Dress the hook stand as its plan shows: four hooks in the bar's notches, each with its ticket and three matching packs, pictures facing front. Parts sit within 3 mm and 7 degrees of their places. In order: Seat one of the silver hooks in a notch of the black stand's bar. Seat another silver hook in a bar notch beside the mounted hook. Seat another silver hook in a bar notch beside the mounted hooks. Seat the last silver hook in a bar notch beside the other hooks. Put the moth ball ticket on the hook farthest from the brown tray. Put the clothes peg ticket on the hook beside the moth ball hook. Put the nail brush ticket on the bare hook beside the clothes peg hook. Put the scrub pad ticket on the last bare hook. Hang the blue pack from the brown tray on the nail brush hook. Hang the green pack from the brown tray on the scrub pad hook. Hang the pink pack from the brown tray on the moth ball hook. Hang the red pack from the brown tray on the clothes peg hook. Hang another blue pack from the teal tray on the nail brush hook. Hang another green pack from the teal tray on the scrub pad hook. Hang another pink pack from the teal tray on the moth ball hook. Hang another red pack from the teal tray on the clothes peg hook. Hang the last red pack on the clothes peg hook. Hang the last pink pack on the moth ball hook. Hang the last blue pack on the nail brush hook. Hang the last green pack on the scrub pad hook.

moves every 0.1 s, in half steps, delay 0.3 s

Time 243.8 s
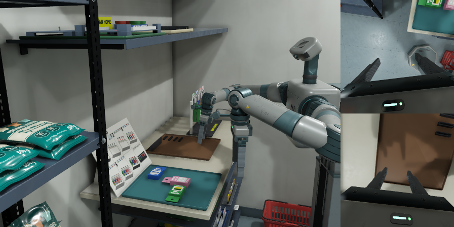C515 R543678732488599504532500595072e605615795 L560634539500600500506500600128e623590487

R446506337e398508364
R446504337e407506358
R445504339e416502354
R448504337
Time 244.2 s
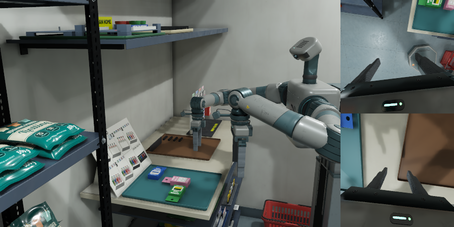C515 R535679705500600500532500595072e584619775 L560634539500600500506500600128e623590486

R445506339
R445504339
R445504339
R446504343
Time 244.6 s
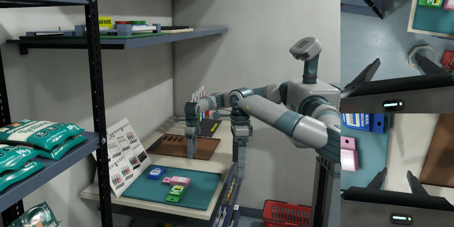C515 R525680676500600500532499595072e567619745 L560634539500600500506500600128e623590486

R449504350
R455504371
R465502398
R476500434
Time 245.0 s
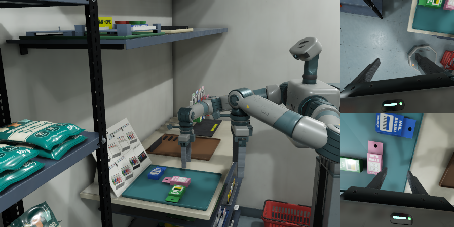C515 R516681649501600500532499595072e560619718 L560634539500600500506500600128e623590487

R488500467
hold
hold
hold
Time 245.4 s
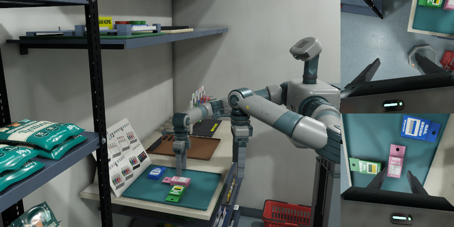C515 R510682634501600501532499595072e560617703 L560634539500600500506500600128e623590487

hold
hold
hold
R501498504
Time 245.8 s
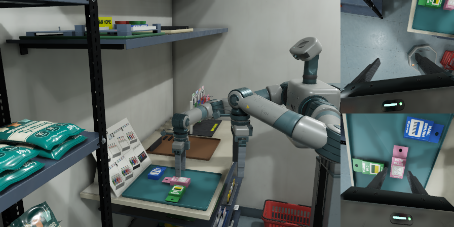C515 R509682632499600500532500595072e560617702 L560634539500600500506500600128e623590487

R501498506
hold
hold
hold
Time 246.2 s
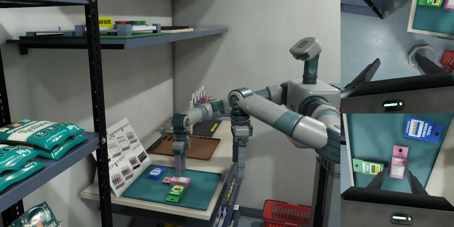C515 R509682632499600500532500595072e560617702 L561634539500600500506500600128e623590487

R504520503
R504540503
R504556503
R504556503
R502548502e505522487
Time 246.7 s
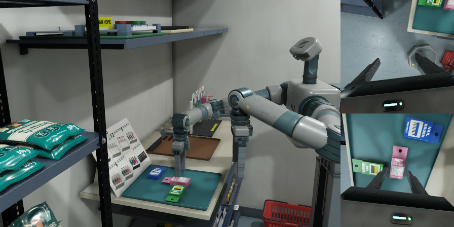C515 R509682633499600500532500595072e560618702 L561634539500600500506500600128e623590487

R502540502500502500500e504514489
R502526502
R502514502
hold
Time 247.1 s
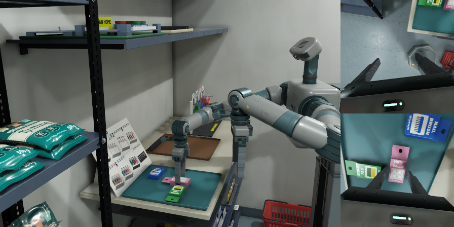C515 R509691633500600500532500595072e561623701 L560634539500600500506500600128e623590487

R504500503500500500497
hold
R504498501500500500497
hold
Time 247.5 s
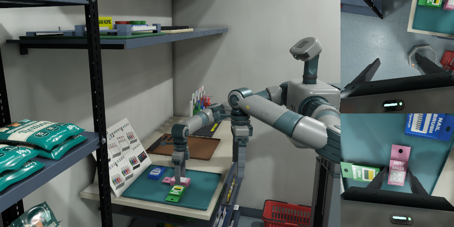C515 R509695633500600500533500594070e561624701 L561634539500600500506500600128e623590487

R502498500500500500497
R502496502
R502496502500498500497
hold
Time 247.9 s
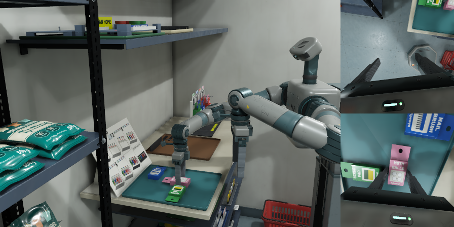C515 R509695633500600500533500594063e561624701 L561634539500600500506500600128e623590487

R504498503500500500497
hold
R504498503498500500497
hold
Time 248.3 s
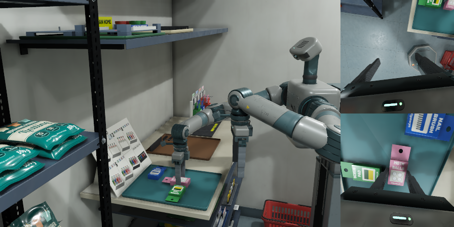C515 R509695633500600500532500595060e561623701 L560634539500600500506500600128e623590487

R502498502
hold
hold
hold
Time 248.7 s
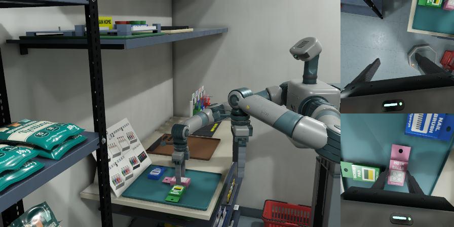C515 R509695633500600500532500595057e561624701 L561634539500600500506500600128e623590487

R502478500
R502458500
R502434500500500502500
R504422503
R504424503
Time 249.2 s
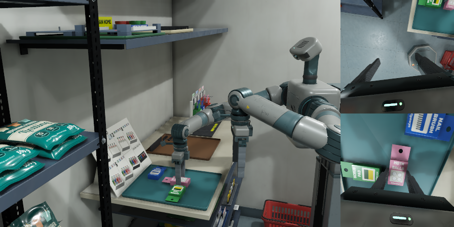C515 R509695633500600500532500595057e561623701 L561634539500600500506500600128e623590487

R504434503
R504458501
hold
hold
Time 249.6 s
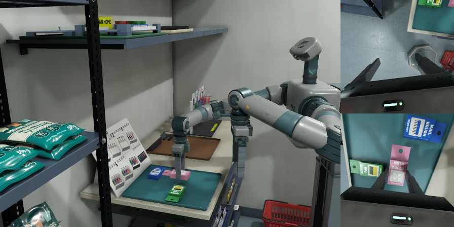C515 R509684633499600500532500595057e560618703 L561634539500600500506500600128e623590487

hold
hold
B500499497
B500494489
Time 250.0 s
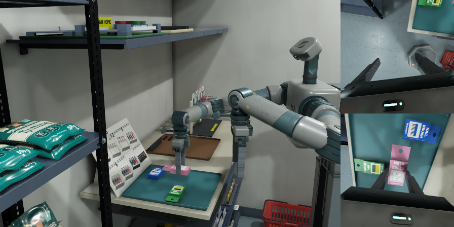C515 R509679633500600500532500595057e559615703 L560634539500600500506500600128e623590487

B501488476
B501481463
B501475452
B501469442
B501465433
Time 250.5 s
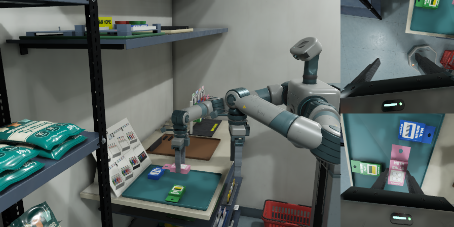C515 R509679643499600500537500593057e563615714 L556634547500600501511499599128e613590495

R504496501 B501462426
B500460422
B500459420
B500459419
